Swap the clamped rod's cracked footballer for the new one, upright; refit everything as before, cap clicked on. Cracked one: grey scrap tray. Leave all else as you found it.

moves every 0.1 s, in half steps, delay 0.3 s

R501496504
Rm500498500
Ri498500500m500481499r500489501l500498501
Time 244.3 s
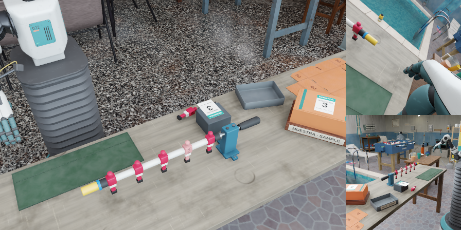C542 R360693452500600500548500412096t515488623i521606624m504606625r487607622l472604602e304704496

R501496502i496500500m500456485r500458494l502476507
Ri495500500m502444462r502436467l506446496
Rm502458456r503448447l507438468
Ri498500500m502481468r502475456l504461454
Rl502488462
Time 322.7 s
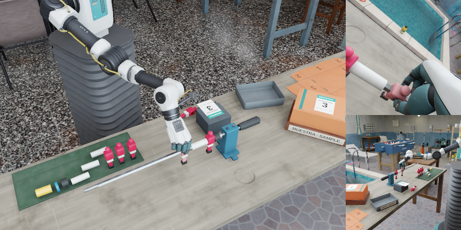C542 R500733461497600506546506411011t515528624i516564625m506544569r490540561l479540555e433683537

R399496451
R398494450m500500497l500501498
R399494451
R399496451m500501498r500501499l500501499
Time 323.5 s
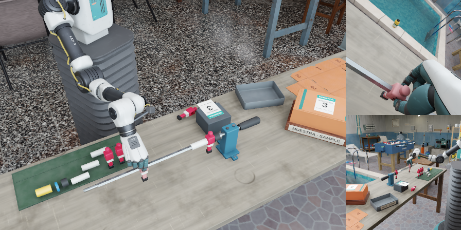C542 R461732441497600506546506411011t515528625i516564625m507544563r490542557l478542551e407696525

R399494451
R400496453
R399496451
R400494453
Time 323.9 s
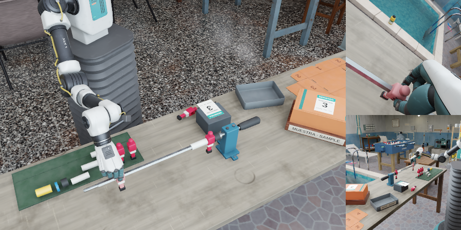C542 R441732430497600506546506411011t515528625i515564625m507545563r490542556l478542551e393696518

R399494451
R402494454
R414488460
R429474468
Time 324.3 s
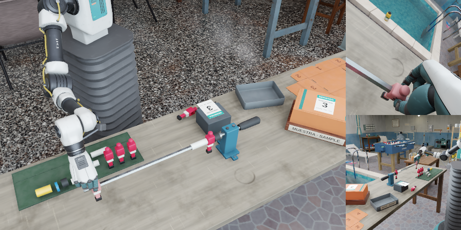C542 R421732420497600506546506411011t515529625i515564625m507545563r490542556l478542551e380691512

R459446482496500498500
R483418496493500498500
R509400511493500498500
R525394518495502497500
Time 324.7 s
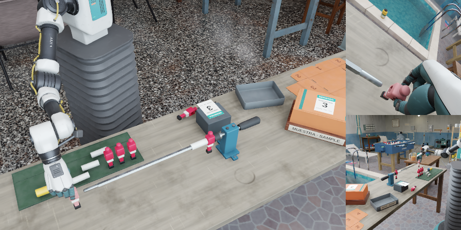C542 R407728412498600505546506411011t515529625i515564625m507545563r490542556l478542551e373686508

R550408529496504498500
R571428537497504500500
R590448548499504498500
R599458550500506500500
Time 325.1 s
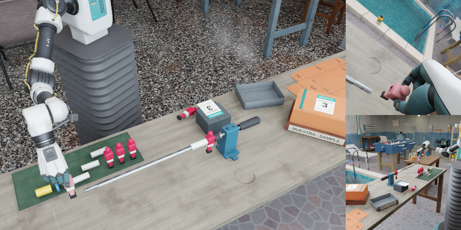C542 R411709415499600501545501411011t515529625i515564625m507545563r490542556l478542551e371684507

R603466552500506500500
R601470551500506500500
R595470551500504500500
R590472548500504500500
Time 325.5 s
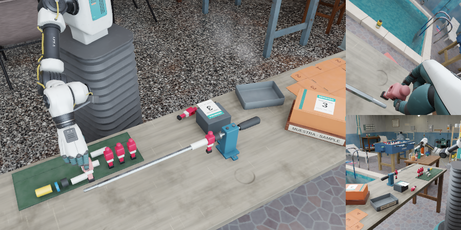C542 R430701424500600500542500409011t515529625i515564625m507545563r490542556l478542551e385687510

R571476537500504500500
R552482527
R527488517
hold
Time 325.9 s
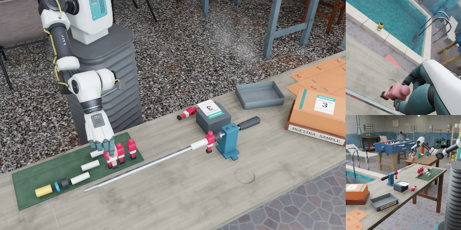C542 R447696433500600500539500408011t515529625i515564625m507545563r490542556l478542551e402687514

hold
hold
hold
hold
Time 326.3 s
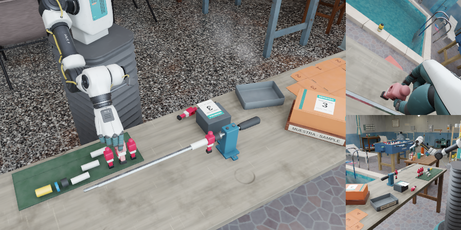C542 R451695435500600500538500408011t515529625i515564625m507545563r490542556l478542551e405687516

Rt503515495r500501500
R501496504
hold
R500496506
hold
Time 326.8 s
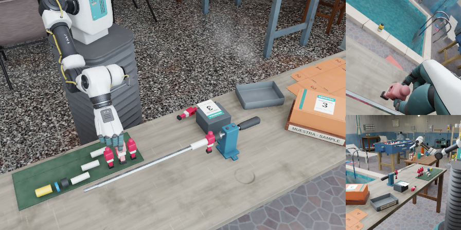C542 R451695435500600500538500408011t516529624i515564625m507545563r490543556l478542551e405687516

Rt500514496
R500496503
B500501502
B502503510
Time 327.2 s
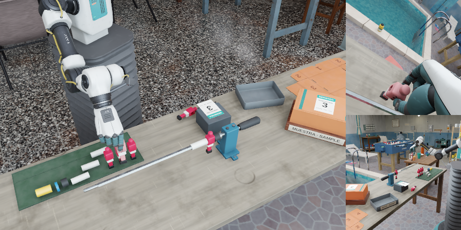C542 R451695435500600500538500408011t516529624i515564625m507545563r490543556l478542551e405687516

B504506521
B506510533
B507514543
B509518554
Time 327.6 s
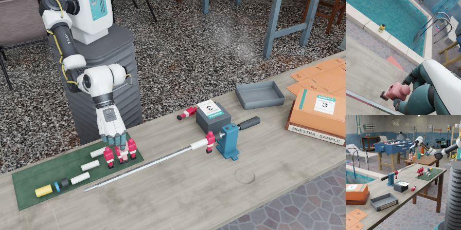C542 R456695436500600500541500409011t516529624i515564625m507545563r490543556l478542551e409687516

B510521563
B511522570
B512523574
B512524579
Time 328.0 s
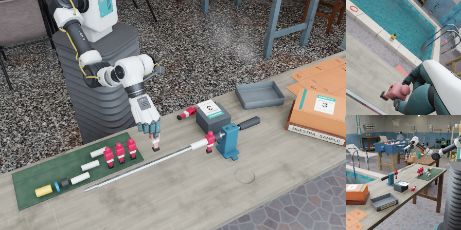C542 R488695451500600500554500416011t516529624i515564625m507545563r490543556l478542551e430687521

B512526583
B512527585
B512528585
B513526581
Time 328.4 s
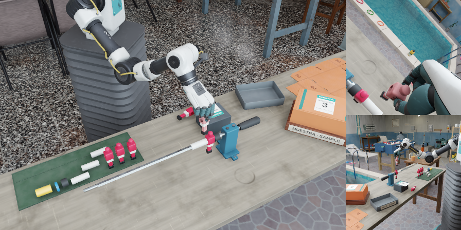C542 R533695477500600500571500430011t516529624i515564625m507545563r490543556l478542551e460687535

B513525578
B512523573
B510520565
B509518558
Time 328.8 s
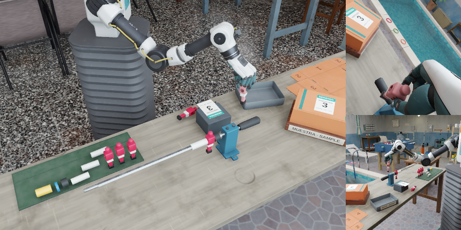C542 R573695519499600500586500448011t516529624i515564625m507545563r490543556l478542551e488687557

B507515548
B506512539
B505508527
B503505517
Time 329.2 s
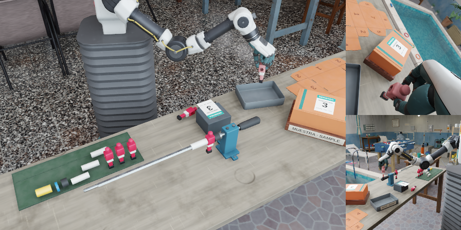C542 R593695551500600500593500463011t516529624i515564625m507545563r490543556l478542551e503687575

hold
hold
hold
hold
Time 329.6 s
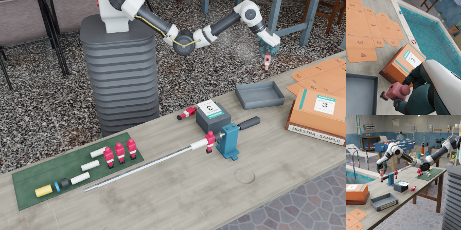C542 R600695564499600500595500469011t516529624i515564625m507545563r490543556l478542551e508687582

hold
hold
hold
hold
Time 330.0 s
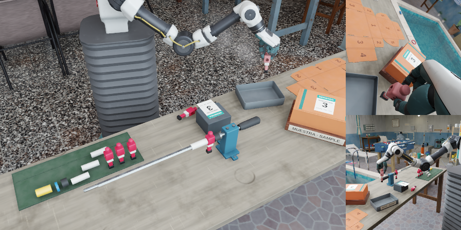C542 R599695563500600500595500469011t516529624i515564625m507545563r490543556l478542551e508687582

hold
R497516505494500502500
R499540508485500504500t500512497i501489497
R500570516475500508500t500511497i501490497
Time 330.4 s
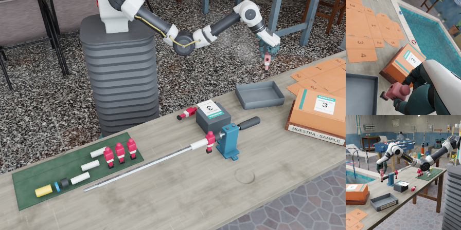C542 R599695563500600500595500469011t516529624i515564625m507545563r490543556l478542551e508687582

R501588517469500510500t500510498i501491498
R500602518463500512500
R501604517462500511500t500510498i501492498
R500602516464500510500t500509498
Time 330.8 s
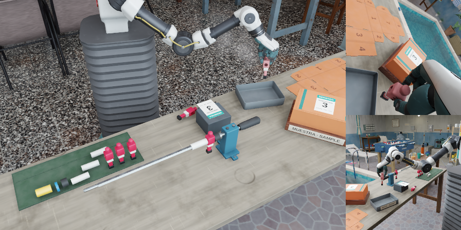C542 R599708565495599486595500469011t515529624i515564625m507545563r490543556l478542551e506691588

R502596514466500510500
R499580511475500508500
R499566508484500506500
R500552506
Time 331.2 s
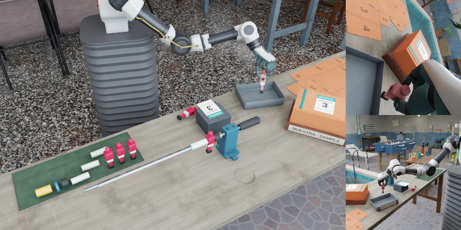C542 R600728566487592463595500468011t515529624i515565625m507545563r490543556l478542551e504695598

R498546507t501509498
R502534514505500496500
R506522523509500495500
R508514528513500494500
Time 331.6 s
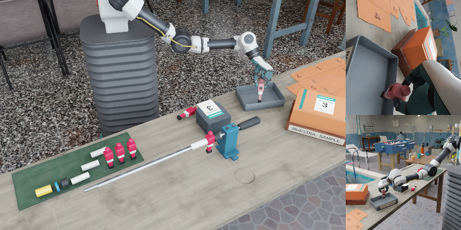C542 R600740568485589456595500468011t515529624i515565625m507545563r490543556l478542551e504695601

R506514529513500494500
R506516526513500494500
R505520525515500496500
R505520522515500496500
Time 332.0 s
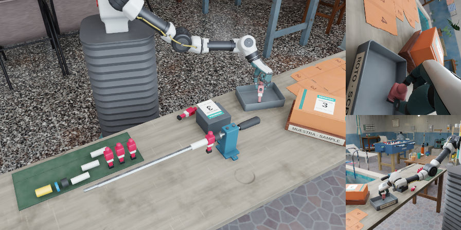C542 R602745572488592463595500468011t515529624i515565625m507545563r490543556l478542551e505694602

R504522520515500496500
R504522517513500494500
R503524516513500494500
R502522512512500495500t501506499i501495499
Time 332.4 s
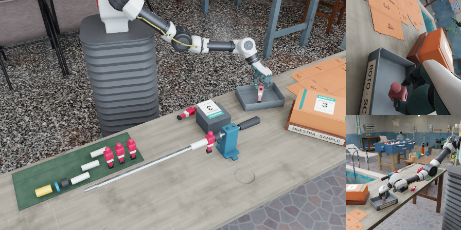C542 R603750577490595472595500468011t515529624i515565625m507545563r490543556l478542551e505693603

R499516508510500497500t501504499i501497499m500500502r500499502l501499502
R498506504m500499503r500499503
Rm500499504l501499503
Rt500503499i500496499r500499502
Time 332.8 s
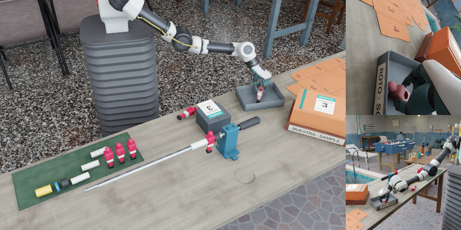C542 R604755580493598480595500468011t515529624i515565625m507545563r490543556l478542551e506693602

hold
hold
hold
hold
hold
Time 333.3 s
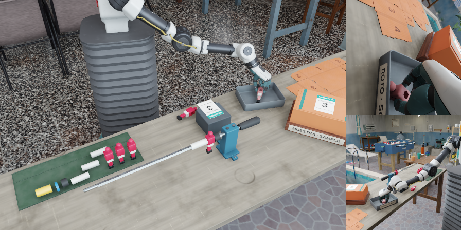C542 R604756580494598480595500468010t515529624i515565625m507543567r490541560l479541554e505693602

R497496500
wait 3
R498498501t500502500i500498500
Rt500501500i500499500
R498500501t500498500i500502500
Rt500495500i500504500
R497496503t500490500i500509500m500500502r500500502l500499501
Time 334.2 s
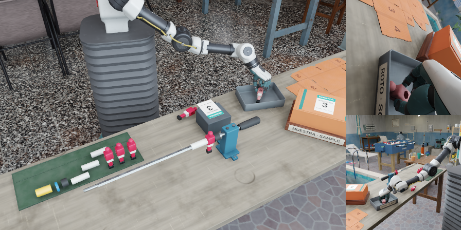C542 R604756580493598480595500468011t515529624i515565625m507543567r490541560l479541554e506693602

R497488503t500496500i500504500l500499502
R496472501t500497500i500503500m500500505l500498503
R493452501500496500500m500500505r500500502
R481446495501486502500r500500502l501499502
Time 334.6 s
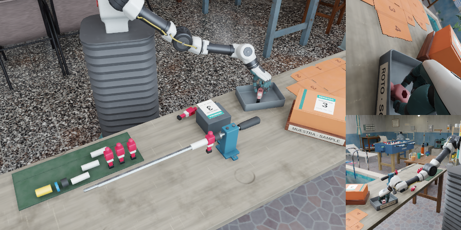C542 R604756580494598480595500468020t515522624i515572625m507544568r490541561l479540555e505693602

R467450491501474502500r500500502l501500502
R454468489501466504500m500500501r500500502
R451482489501462504500r500500502
R450490490503460503500l500500501
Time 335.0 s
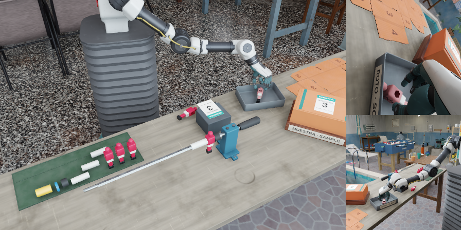C542 R602748579494598481597500474022t515521624i515573625m507543573r490541563l479539558e500699599

R450490487503458503500r500499501
R448490488504458505500
R450490487504460505500
R450492487504460505500
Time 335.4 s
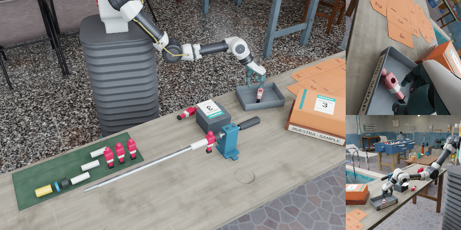C542 R593745577498598480600502500022t515521624i515573625m507543574r490541565l479539559e490707591

R450492487503460503500
R450492487503460503500
R450492487502460506500
R452490486502460506500
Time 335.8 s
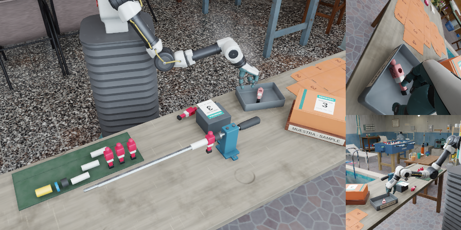C542 R584744574500598482596505528022t515521624i515573625m507543574r490540566l479539560e482710580

R452490486504460505500
R449492486504460505500
R449492486504460505500
R450492487503460503500
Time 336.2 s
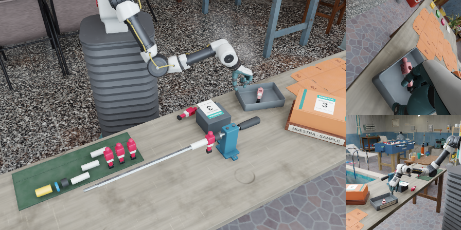C542 R574743571502599483584507553022t515521624i515573625m507543574r490540566l479539560e476709567

R450492487503460503500
R451492489504460505500
R453490487504460505500
R452490486504460505500
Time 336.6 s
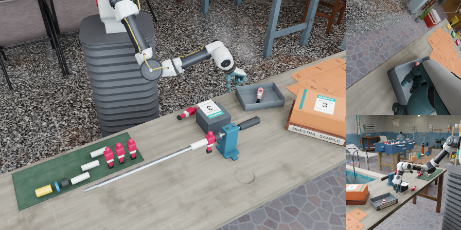C542 R564742568504599486566508575022t515521624i515573625m507543574r490540566l479539560e469704554

R450492487504460505500
R450492487504460505500
R451492489503460503500
R452492486501460504500
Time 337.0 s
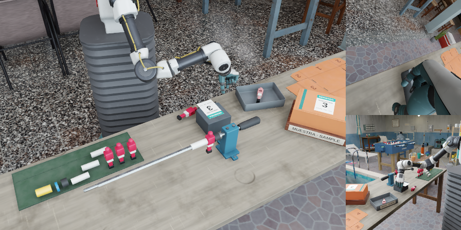C542 R555741565505599489543508590022t515521624i515573625m507543574r490540566l479539560e465697544

R453492487502460506500
R452492486502460506500
R452492486504460505500
R450492487503460503500
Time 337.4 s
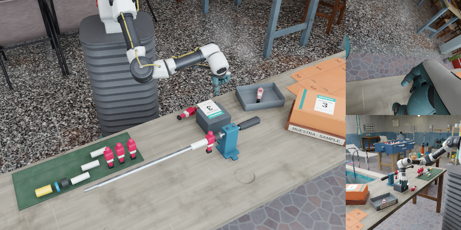C542 R545740562505600492516507598022t515521624i515573625m507543574r490540566l479539560e463691537

R451492489503460503500
R451492489502460506500
R453492487502458506500
R453492487502460506500
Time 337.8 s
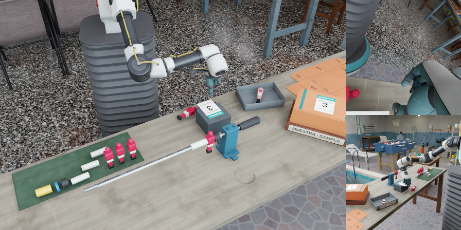C542 R536739559504600495488505599022t515521624i515573625m507543574r490540566l479539560e461685532

R453492487503460503500
R454492489503462503500
R457492489503464503500
R465494490501472504500
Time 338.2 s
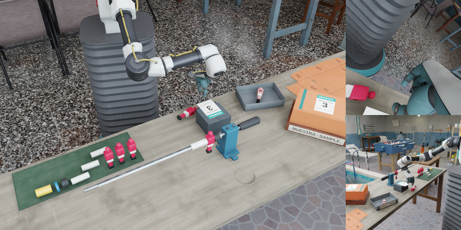C542 R526738557502600498461503592022t515521624i515573625m507543574r490540566l479539560e460682530

R475494495501480504500
R486496499500488503500
hold
hold
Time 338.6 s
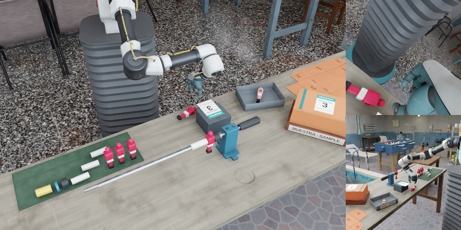C542 R519737554501600500442500581022t515521624i515573625m507543574r490540566l479539560e458679528

hold
hold
hold
R501498504
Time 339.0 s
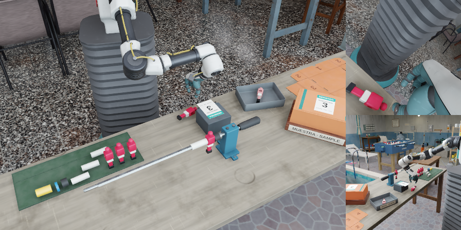C542 R518737554500600500439500579022t515521624i515573625m507543574r490540566l479539560e458679528

hold
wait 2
R486502486499500498500t500503500i500497500
R470508470497500497500t500505499i500496499
R454516455495500497500t500503500i500497500
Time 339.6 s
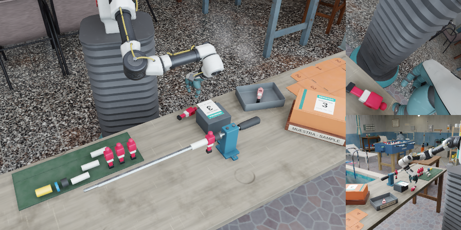C542 R518737554500600500439500579022t515521624i515573625m507543574r490540566l479539560e459680528

R446522451495500497500t500504500i500497500
R451538455496500495500t500499500i500501500
R465556464496498495500t501504499i501496499l500501499
R479570478t500499500i500500501l500501500
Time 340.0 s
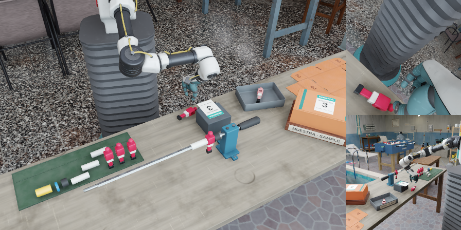C542 R512740548501600498439503579017t515525624i515570625m507543574r490540566l479539560e455663520

R491570489t500504500i500496500
R499556498t500502501l500500501
R500540503t500503501i500495500
R500522503t500504500i500496500
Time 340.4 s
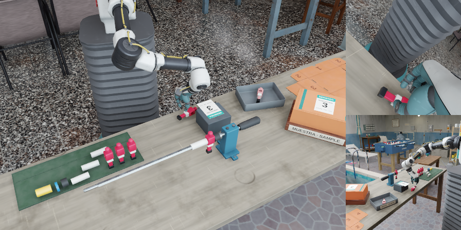C542 R506752541504600496438506579014t515527624i516568625m507543574r490540566l479539559e450670522

R501508504t500505500i500496500
Rt500505500i500495500
Rt500504500i500496500
Rt500501500i500499500
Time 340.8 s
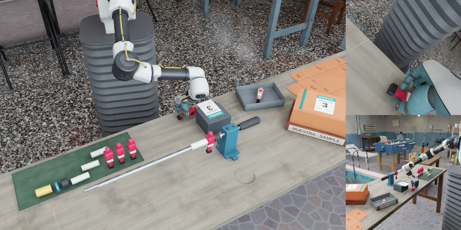C542 R506759541504600496438506578008t515531625i516563625m507543574r490540566l478539560e449680527

Rt500505498i501496498r500500499l501500499
Rt501510497i502491497m500500497r500500497l501500497
R494498500t501512496i502489496
R479498491500498500500i501490497m500500497r500500497
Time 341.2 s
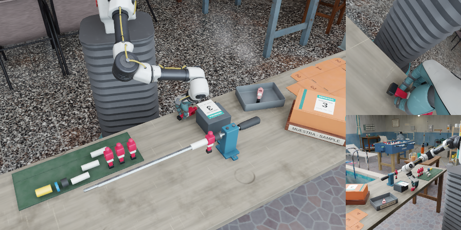C542 R506760541504600496438506578005t515533625i515562626m507543574r490540566l478539560e449680527

R462496482500494500500i501490497m500500497r500500497l501500498
R451496476500492500500m500500497l501500498
R445496475500492500500i502489497m500500497r500500497l500500498
R451496479500494500500m500500497r500500497l500500498
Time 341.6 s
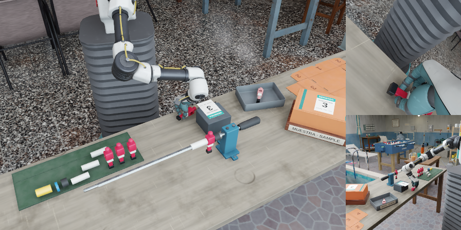C542 R503760539504600496438506578003t515534624i516561625m507543571r490540563l479539557e448675524

R463494484
R479496491500498500500m500500497r500501498l500501498
hold
hold
